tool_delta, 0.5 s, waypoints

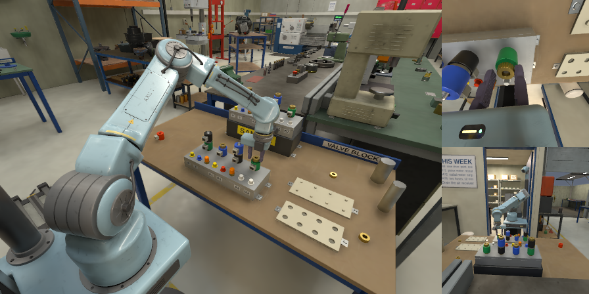R 150 457 616, 0 100 -1, 88 0 -47, 35. Base. Camera 572, 0 55 84, 100 0 0

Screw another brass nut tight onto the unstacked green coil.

R514493500500501373500 B500500500
